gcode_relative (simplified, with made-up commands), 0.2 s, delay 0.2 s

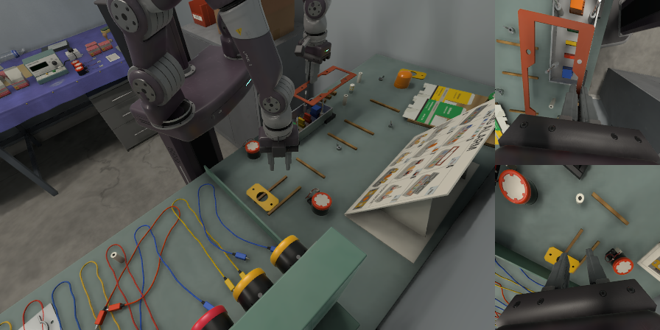R 363 -137 101, 0 0 -100, 90 43 0, 33. L 317 223 152, -1 0 -100, -94 34 0, 8. Base. Camera 562 -530 618, -41 51 -75, 86 49 -13

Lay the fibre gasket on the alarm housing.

T1 G91 G1 X-0.4 Y-0.5 Z0.1
T2 G91 G1 X0.0 Y-1.1 Z-0.2 A0.1 B-0.1 C0.0 S0.4
M100 (base) -16.5 -30.6 0.0
